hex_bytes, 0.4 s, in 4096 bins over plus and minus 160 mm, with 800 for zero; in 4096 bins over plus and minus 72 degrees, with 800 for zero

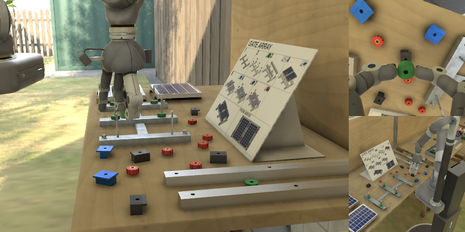R -114 232 920, 1 100 -1, -40 1 92, 25, tips 0 -27 158, 30 111 167, 0 21 160, -30 110 168. Base. Camera 348, 0 25 97, 100 1 0

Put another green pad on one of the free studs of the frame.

75FD5D816800800800EF4800800800800800800800800800800800800800800800
